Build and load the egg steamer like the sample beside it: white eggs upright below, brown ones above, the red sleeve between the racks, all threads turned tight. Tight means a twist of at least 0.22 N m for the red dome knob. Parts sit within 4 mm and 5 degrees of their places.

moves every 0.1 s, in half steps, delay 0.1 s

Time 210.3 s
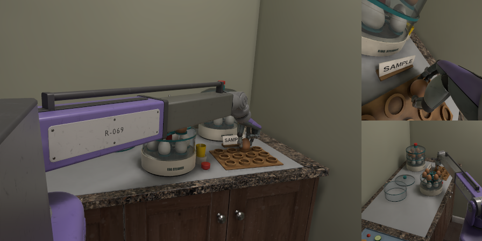C515 R568596521500600500575500567038t515518621i524571623m506571623r491531578l482532569e534544479

Ri500495500m500495499r500499496l502499496
R498492499i500495500r500499496l501499496
R498480499t500508499r500499496l501499496
R491468496t500509499i499494499m500494499r500499496l501499496
R478456489r500499496l501500497
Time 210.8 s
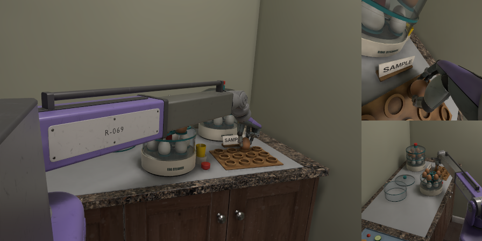C515 R568594521500600500575500567036t515518622i524569623m506570622r491530572l483530562e534544480

R460450480
R441444468t501510498r500499496l500500498
R425440460
R414438454i500496500r500500496l500501498
R407440454
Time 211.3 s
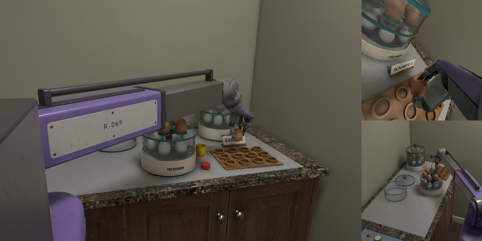C515 R556582515500600501575499567036t515518622i524569623m506569623r492528568l483530558e524534474

R405440453r500500496
R405442453
R405442453
R406446451497500500500
R404446452
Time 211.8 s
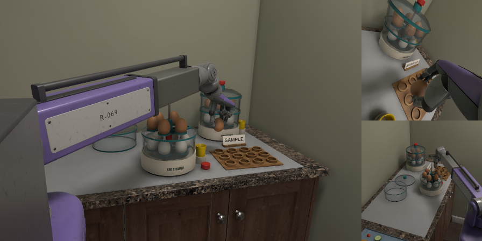C515 R534569504501600501575499567036t515518622i524569623m506569623r492528565l483531557e504522462

R402450450
R402456450
R410468454
R422484461
R437496470
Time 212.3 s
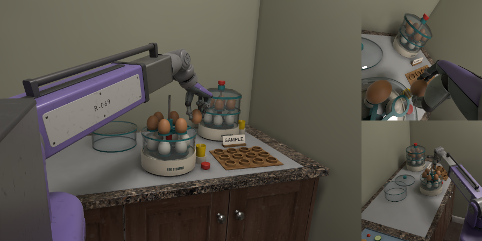C515 R511559492501600500575499567036t515518622i524569623m506569623r492528565l483531557e483514450

R453502476t502510499i499495499r500501498
R469504484
R483502492
R495500496
hold
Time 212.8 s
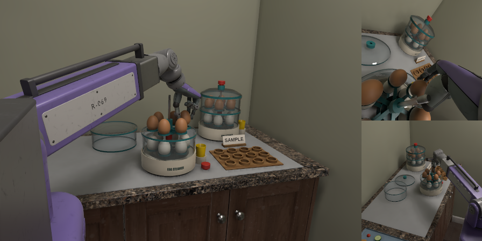C515 R503559488501600500575500567036t516518622i524569623m506569623r492529564l483531557e474514445

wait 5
R500500500
hold
hold
hold
R501506498502500501500
R503514500
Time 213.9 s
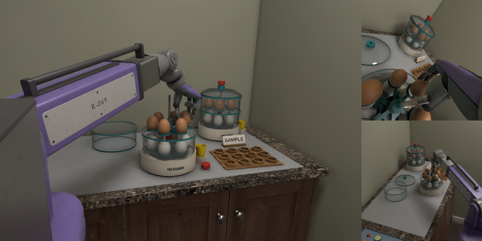C515 R503560488500600500575500567036t516518622i524569623m506569623r492529564l483531557e474514445

R503518500
R502514501
R500508500
hold
R500500500
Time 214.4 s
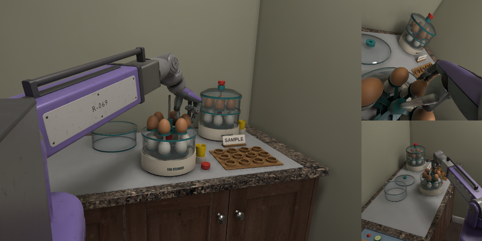C515 R503563489500600500575500567036t516518622i524569623m506569623r492529564l483531557e474517445

Rt500511498i500496499m499496499
hold
hold
R500500500t500505499i500498500m500498500r500500499
Rt501500500i499500500m501500500r500501500l501500500
Rt500499500r499500500l499500500
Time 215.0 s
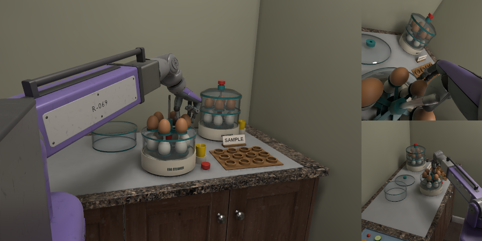C515 R503563489500600500575500567037t515518622i524569623m506569623r492529564l483531557e474517445

Ri500501500m500501500r500500499l499500500
Rt500499500i500501500r500500499l500500501
Ri500502500m500502500l501500500
Rt500495500i500505500m500505500r500500501l501500501
Rt500494500i500511500m500510500r499501505l500500506
Rt500496500r499501506l500499507
Rt499500500l500501507
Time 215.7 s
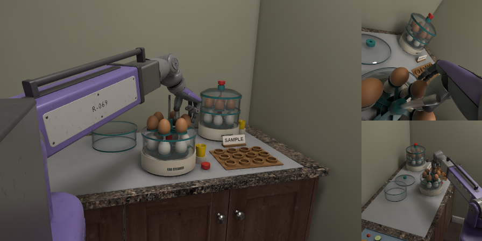C515 R503563489500600500575500567051t516511622i524578623m506578623r492530568l482531560e474517445

Rt499502500r500501503l500501504
Rt500503500r500501503
R498488499r500501503l500501502
R498468499r500501503l500501502
R500448500l500501502
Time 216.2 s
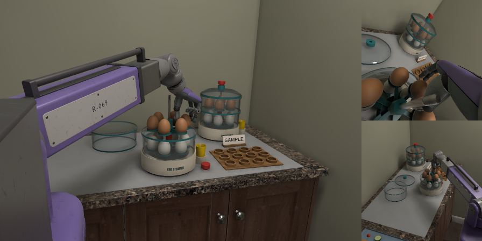C515 R503563489500600500575500567052t515513622i524581623m506581623r492531574l482531565e474517445

R500442503r500500503l500501505
R499450514
R493466535501502498500
R476480552504502495500
R448488558506504495500
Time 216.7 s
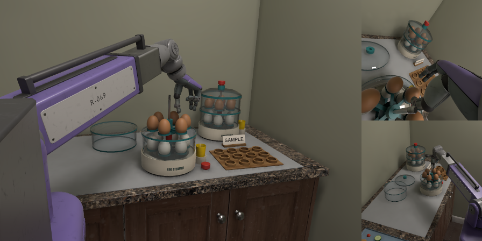C515 R503552492500600501575500566052t515514622i524581623m506581623r492532578l482533570e474507448

R419494557508504493500
R396500551506504492500
R383510544507504490500
R379520536507502490500
R381530530509502492500
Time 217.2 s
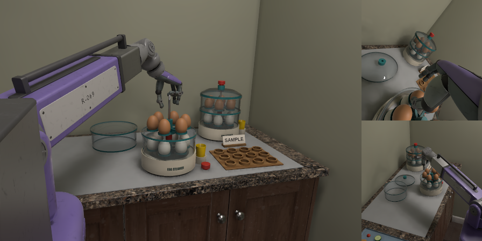C515 R481552506507600506577491563052t515514622i524581623m506581623r492532578l482533570e450510459

R382534526509502492500
R381538525509502492500
R382540523507500490500
R383540521507500490500
R381540520507500490500
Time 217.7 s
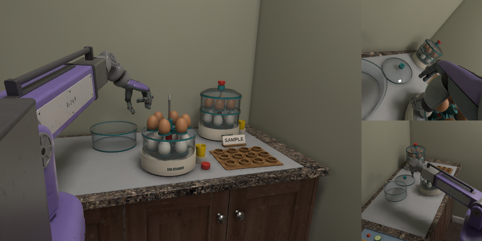C515 R456559512515598512577481561052t515514622i524581623m506581623r492532578l482533570e429519461

R381540520509502492500
R383540521508502493500
R383542521508502493500
R383542521505502494500
R389542521504502495500
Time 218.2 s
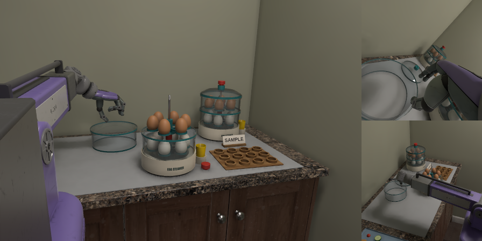C515 R428569518522596518576471559052t515514622i524581623m506581623r492532578l482533570e402530465

R404540520502502497500
R424536517
R442530514
R464520508500500500500
R483510502
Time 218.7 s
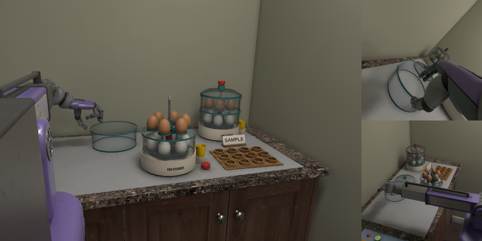C515 R406579523526595519576468557052t515514622i524581623m506581623r492532578l482533570e382539470

R497502500
hold
hold
hold
hold
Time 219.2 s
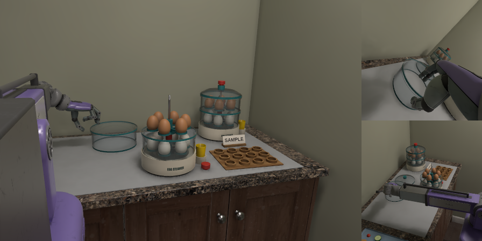C515 R403580523526595519576468557052t515514622i524581623m506581623r492532578l482533570e380541471

hold
hold
R504496498
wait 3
R503518500t500501500i500499500m500498500
R504536498t500505500i500495500m500494500
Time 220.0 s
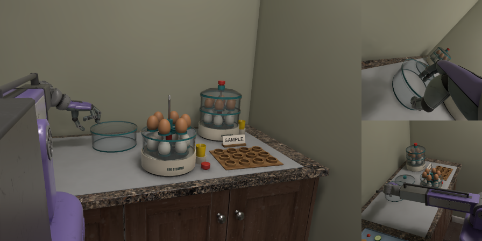C515 R404581523526595519576468557052t515514622i524581623m506580623r492532578l482533570e380541471

R504548498t500508500i500492500m500491500
R504546498t500510500i500490500m500494500
R501540498i500495500m500494500
R501530498502502501500t500498500i500499500m500498500
R501518498t500506497i499493499m500492498r500499498l501500499
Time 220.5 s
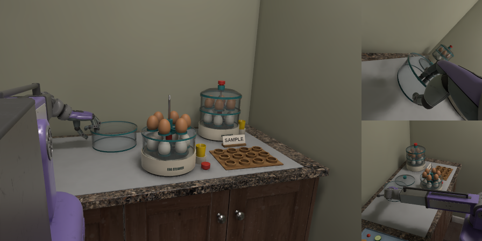C515 R404591523526595519576468557032t516524623i524571623m506571623r492532578l482533570e381549471

Rt499501500i500497500m500499500r499500500l500500501
Rt500504499m500498499l500500501
Rt501511497i500496499m500496498r500499497l501499498
Rt500501500i500501500m500501500r501500500l501500501
Rt501511501i498493499m498492500
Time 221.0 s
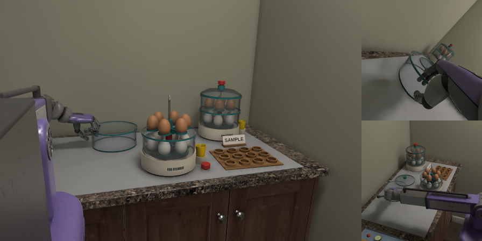C515 R404592523526595520576467556019t516532620i523566622m506565621r491531577l482532569e381551471

Rt505527491i498484495m499485493r500500501
Rt506531486i498484495m499485493
Rt505525486i498484494m500485492
Rt506532475i498485493m500486491
Rt506532472
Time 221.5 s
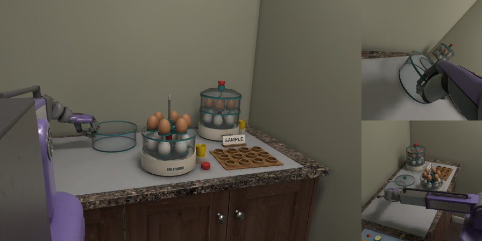C515 R404593523526595520576468556000t518545618i521557620m504555618r492531578l482532570e381551471

hold
Rt505529475i500483493m499486491
Rt504528476
hold
hold
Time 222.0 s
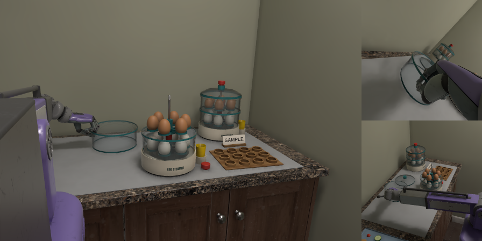C515 R404592523526595519576468556000t521547616i523558620m505555618r492531578l482532570e381551471

R501490498
R501482498
R501474498
R501468498
R501466498
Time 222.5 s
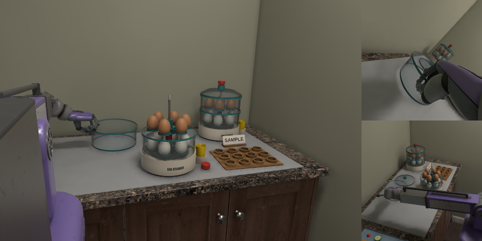C515 R404589523525595519576468556000t521547616i524558620m505555618r492531578l482532570e381549471

R501468498
hold
hold
hold
hold
hold
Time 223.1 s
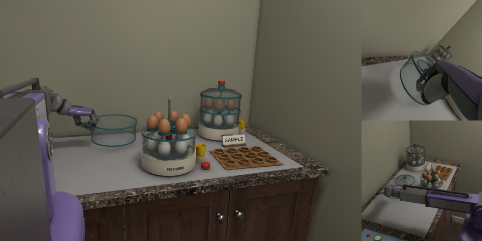C515 R404585524525595519576468556000t521547616i524558620m505555618r492531578l482532570e381544471

R509480494501502498500
R518460489501506498500
R532434481501510498500
R541416476500514497500
R546400472500516497500
R550392470500518497500
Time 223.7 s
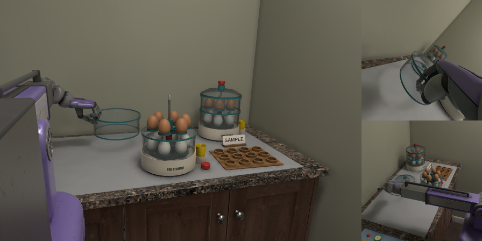C515 R409575521527595518579468552000t521547616i524558620m505555618r492531578l482532570e383536470

R553388470500518497500
R554388468500520497500
R554390468500520497500
R556390470500520497500
R558392466498520499500
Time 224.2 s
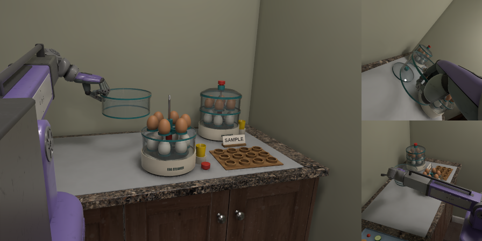C515 R421549514530595513586467539000t521547616i524558620m505555618r492531578l482532570e390514469

R561394463497520498500
R568402461498522496500
R572410459498522496500
R577434455498520496500
R580460455497520498500
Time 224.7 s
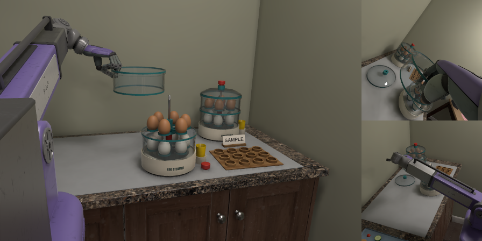C515 R436525505532595506591467525000t521547616i524558620m505555618r492531578l482532570e400494468

R582500455498520499500
R583532457498518499500
R580558458498516496500
R575568461498516496500
R561568466500514497500
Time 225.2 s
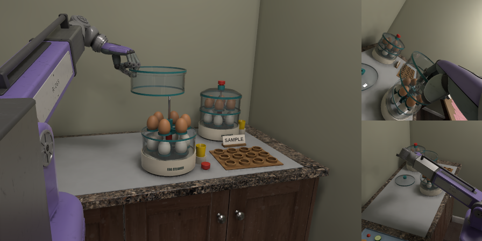C515 R455526494533594500594467511000t521547616i524558620m505555618r492531578l482532570e415495464

R544566476500510500500
R524570485
R509578494
R501574498500500497500
R500566500
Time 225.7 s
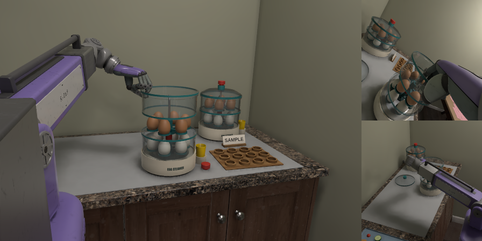C515 R465544489533594497594467504000t521547616i524558620m505555618r492531578l482532570e423511461

R501552498
R501538498
R500520497
hold
hold
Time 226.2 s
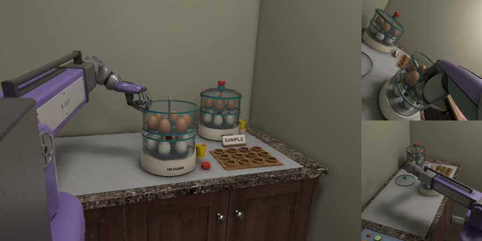C515 R464557489533594497594467505000t521547616i524558620m505555618r492531578l482532570e422521461

hold
hold
R501498498500500503500
R502498497499500504500
R502502497499500504500
R501506498
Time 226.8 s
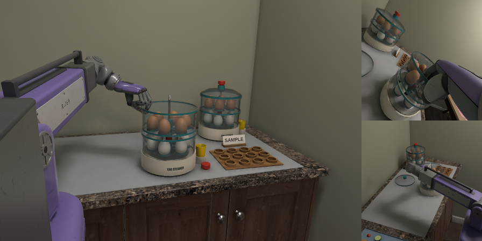C515 R464557489532595497595468505000t521547616i524558620m505555618r492531578l482532570e423521461

R501508498
R501506498
R502502497
R505500496
R507500498
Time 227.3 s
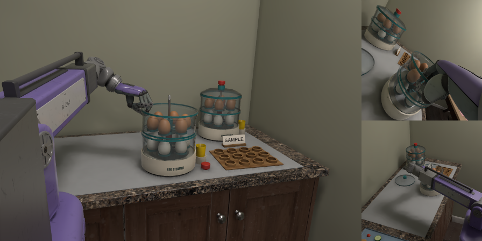C515 R465559489530595497595470505000t521547616i524558620m505555618r492531578l482532570e423522460

R507500498500500497500
R504504498
R500506497499500494500
R498508499
R496508499498500496500
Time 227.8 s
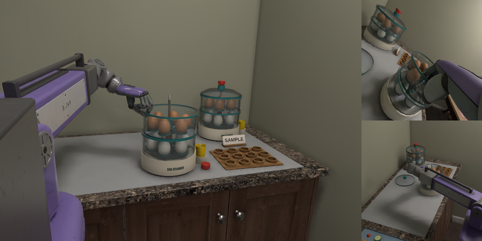C515 R465560489532595497595468505000t522547616i524558620m505555618r492531578l482532570e423524460

R496506499498500496500
R496502499
hold
hold
hold
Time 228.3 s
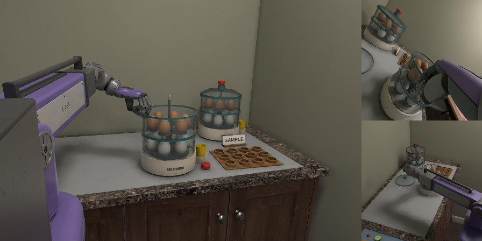C515 R465561489534594496594466505000t522547616i524558620m505555618r492531578l482532570e422525461

Rt499494500i500508501m500509501
Rt496473505i498513502m500511503
Rt495470506i497515502m500512503
R501500498500500500500t496477505i497509502m499511504
Rt499496501i499496500m499503502
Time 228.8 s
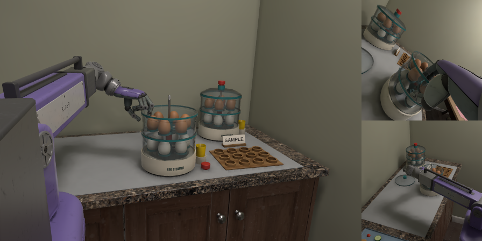C515 R465561489534594496594466505031t518523621i522572622m505566620r492531578l482532570e422525461

Rt500507500i500493500m499499501
Rt501509500i501494500m500496500l501500500
hold
hold
hold
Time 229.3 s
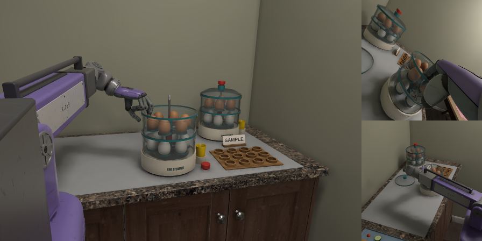C515 R465561489534594496594466505023t518528621i522566623m504566622r492531578l482532570e422525461

Rt500501500
hold
hold
hold
R500500500
R498502499
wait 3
R503480500t497499500i502501500m502502501l500501501
R503458500
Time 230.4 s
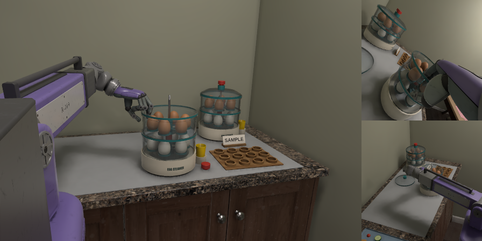C515 R464561489534594496594466505022t518529621i522566623m505566622r492531578l482532570e422525461

R506440499
R504438501
R504448511502498501500
R502462527500496503500
R504480548501492506500
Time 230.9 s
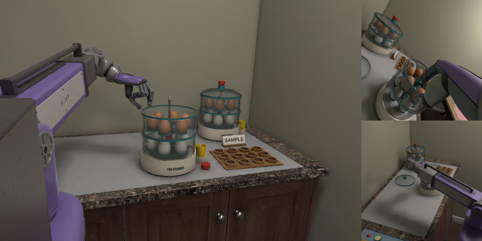C515 R465549490533594497594467506024t515528621i524567623m506567623r492531578l482532571e423515461

R506492568500490510500
R510508586501486516500
R515522599501482518500
R520538603503480520500
R525552602501480521500
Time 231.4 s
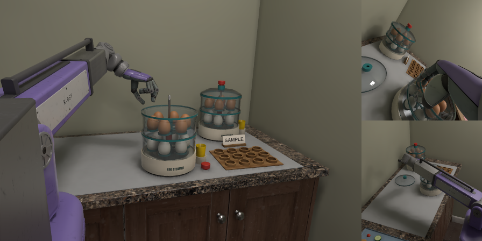C515 R467551512522598500596479517024t515528621i524567623m506567623r492531578l482532571e430512479

R529564597501480521500
R530572593500480520500
R529574590499480517500
R529576587499482514500
R530578586500482513500
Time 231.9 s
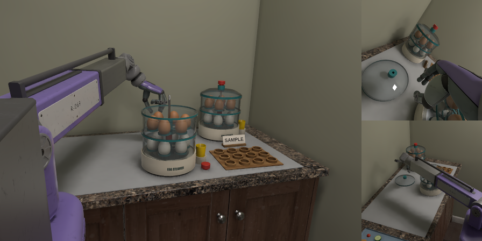C515 R473566533508600500595493531024t515528621i524567623m506567623r492531578l482532571e440519493

R530580583499484512500
R526572575500484510500
R523562565501486506500
R517548551500490503500
R514536538502492501500
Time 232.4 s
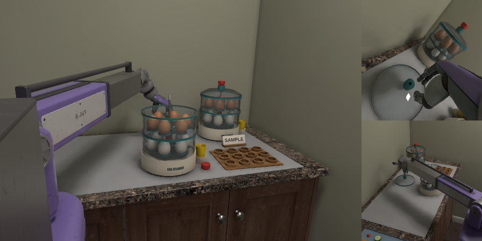C515 R479583551500600500590500543024t515528621i524567623m506567623r492531578l482532571e451532510

R508518519
hold
hold
hold
R501498498
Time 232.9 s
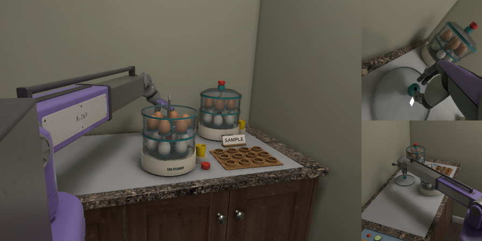C515 R480587555500600500589500545024t515528621i524567623m506567623r492531578l482532571e453536514

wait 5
R500496497
hold
R500496497
R500496497
hold
hold
Rt500496501i500505500m500504500
R501496498t500492500i500508500m500507500
Rt500490500i500510500m500509500
hold
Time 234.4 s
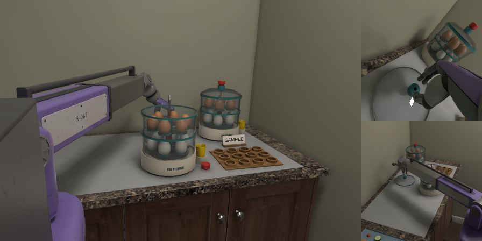C515 R480586555500600500589500545031t515525622i524571623m506571623r492531578l482532571e453536514

hold
hold
hold
hold
R501516498498500499500
R501532498
